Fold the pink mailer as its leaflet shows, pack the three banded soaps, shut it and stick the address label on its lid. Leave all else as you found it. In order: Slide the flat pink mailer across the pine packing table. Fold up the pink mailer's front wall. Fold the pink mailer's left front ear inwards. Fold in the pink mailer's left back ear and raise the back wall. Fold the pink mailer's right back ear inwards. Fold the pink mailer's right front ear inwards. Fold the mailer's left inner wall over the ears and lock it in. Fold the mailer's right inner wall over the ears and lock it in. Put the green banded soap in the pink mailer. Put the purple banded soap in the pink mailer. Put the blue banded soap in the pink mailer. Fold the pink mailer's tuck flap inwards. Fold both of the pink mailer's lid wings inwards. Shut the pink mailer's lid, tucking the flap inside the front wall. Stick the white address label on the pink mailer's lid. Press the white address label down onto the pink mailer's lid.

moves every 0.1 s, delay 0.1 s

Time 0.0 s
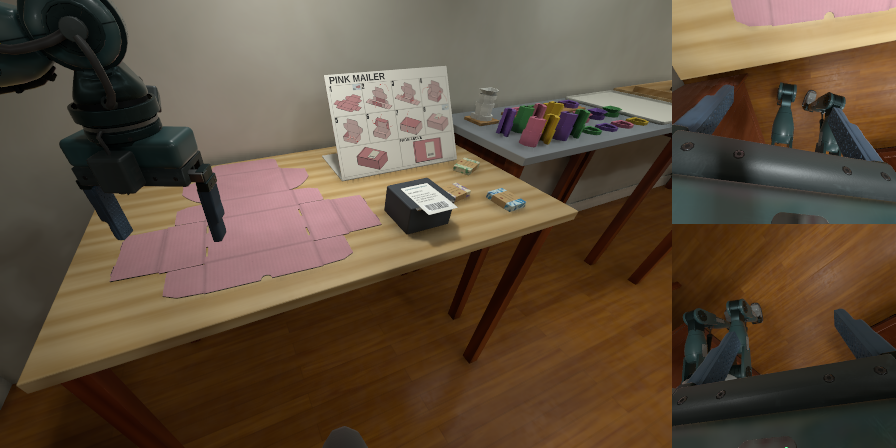C537 R621538297500600500600500497110e549476274 L448558321500600500600500498110e386515281 E501537

hold
E508499
E528498
E558496
E592493
E621491
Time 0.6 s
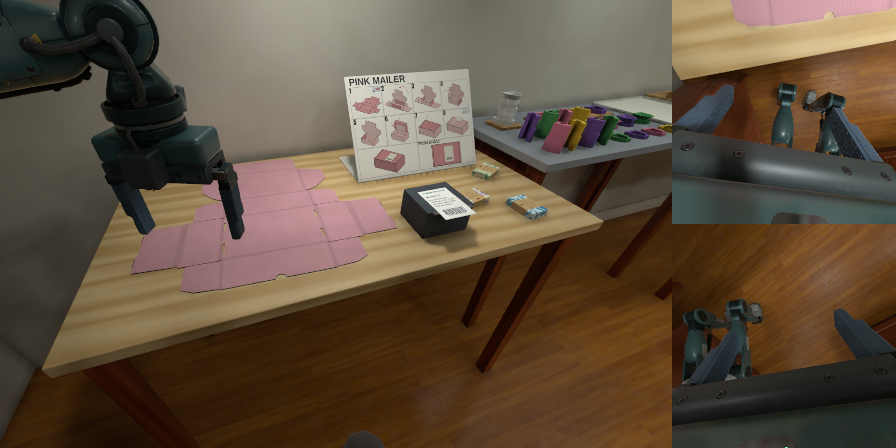C536 R630538280500600500599500484110e555476267 L461559327500600500599500485110e395516296 E509537

E644489
E656488
E658488
E650489
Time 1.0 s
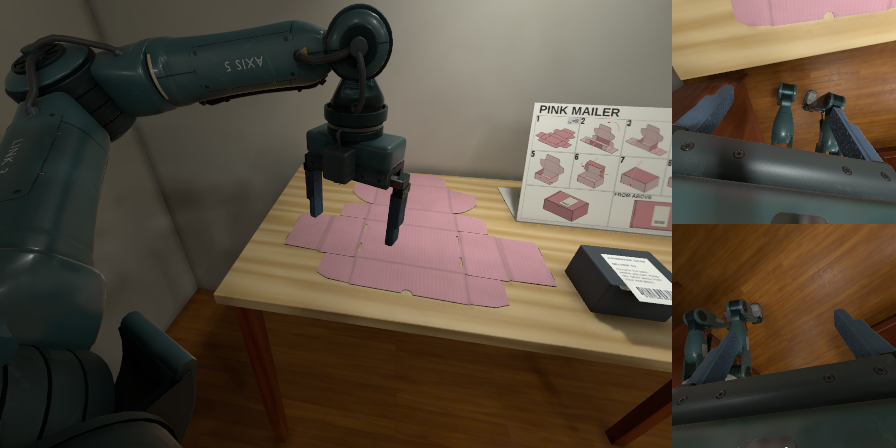C534 R639539211500600501578500438110e567477236 L514560333500600500579500439110e441516338 E538535

E632490
E605492
E571494
hold
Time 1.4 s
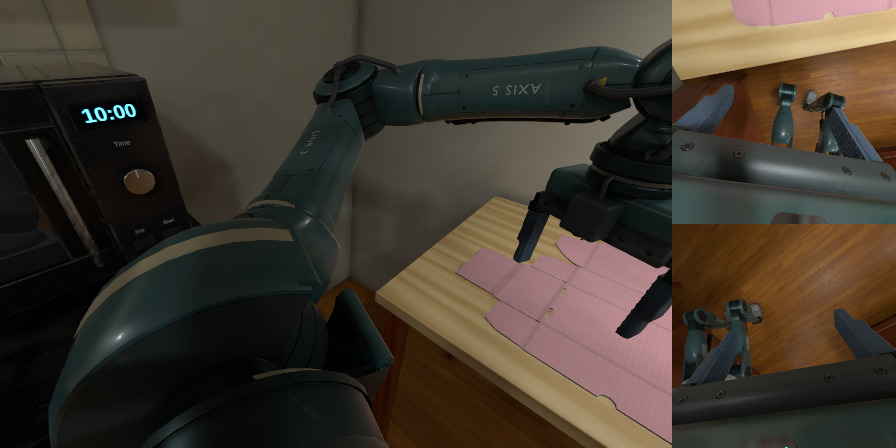C532 R606540137500600500531500405110e560478197 L571560308500600500532500405110e512517353 E572532

hold
hold
hold
hold
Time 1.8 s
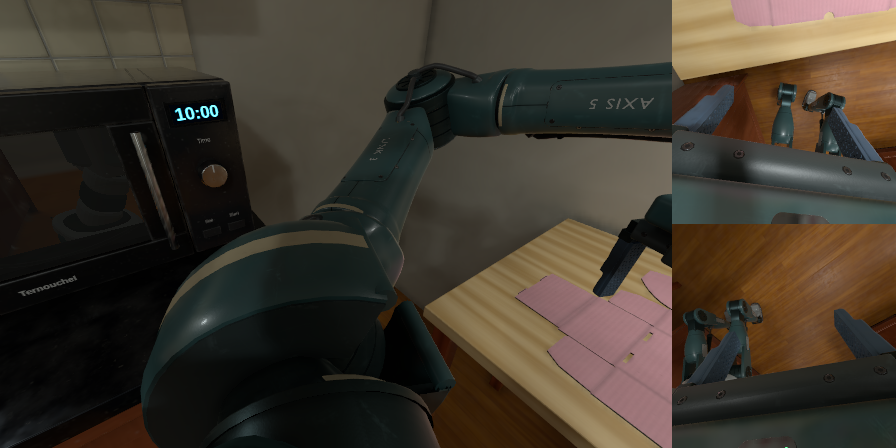C531 R593540123500600500518500402110e556479189 L581561297500600500519500402110e529518350 E580531

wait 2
R500498500 L500498500
R500493500e500493500 L500493500e500493500
R500485500e500484500 L500485500e500484500
R500478500e500478500 L500478500e500478500
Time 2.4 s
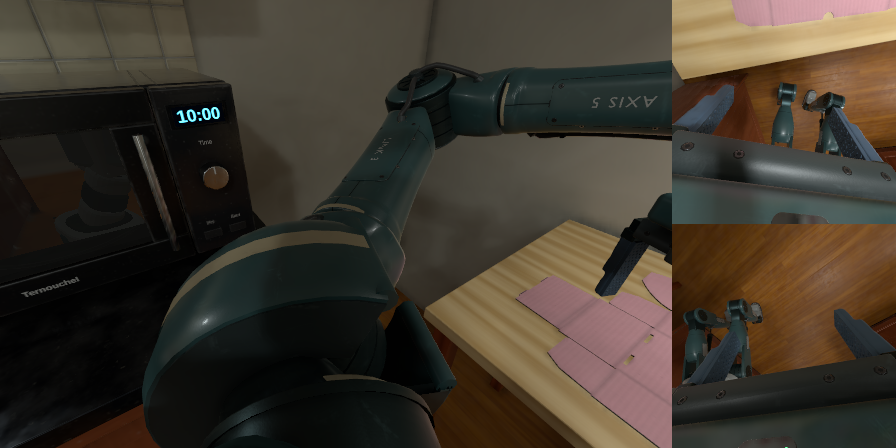C531 R593540123500600500518500402110e556478189 L581560297500600500519500402110e529518350 E580531

R500473500e499477500 L500473500e500476499
R500473500e499478500 L500473500e500477499
R500477500e500479500 L500477500e500479500
R500479500e500479500 L500480500e500479500
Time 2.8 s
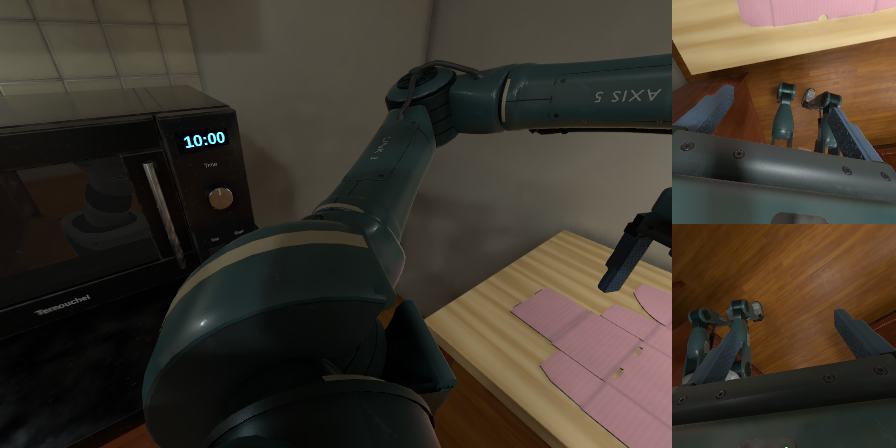C531 R593538123500600500518500402110e556479189 L581559297500600500519500402110e529518350 E580531

R500481500e500479500 L500481500e500479500
R500480500e500479500 L500480500e500479500
R500480500e501479500 L500479500e500480500
R500481500e501479500 L500481500e500480501
